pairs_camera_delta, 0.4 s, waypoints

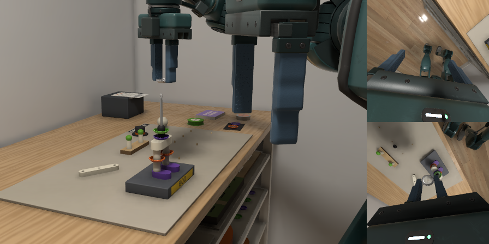R -39 -94 794, -1 97 23, 69 18 -70, 30. L 73 -8 376, 0 97 23, -14 -23 96, 110. Base. Camera 1165, 0 -97 -24

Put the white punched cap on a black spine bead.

R: position x=+2 y=+9 z=-40 rotation rx=-0.2 ry=+0.0 rz=-0.2 grip=-6 | L: position x=+0 y=+0 z=+0
